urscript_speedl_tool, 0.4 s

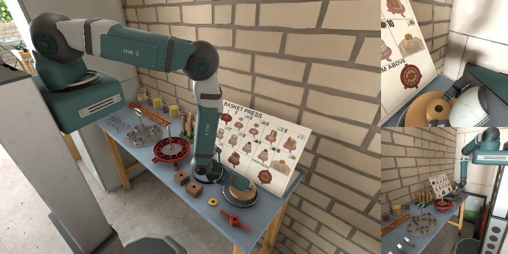R 169 661 548, 32 84 44, 81 0 -58, 20, tips 15 22 124, 16 70 126, 7 44 65. Base. Camera 1535, -4 55 84, 100 7 0

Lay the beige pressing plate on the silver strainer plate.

speedl(in_tool([0.083, -0.188, -0.104, 0.15, 0.00, -0.23]), a=5)
rq_move(240)
set_thumb([0.001, 0.003, -0.001])
set_index([0.000, -0.001, -0.001])
set_middle([0.000, 0.001, -0.003])
set_base([0.000, 0.000, 0.000])
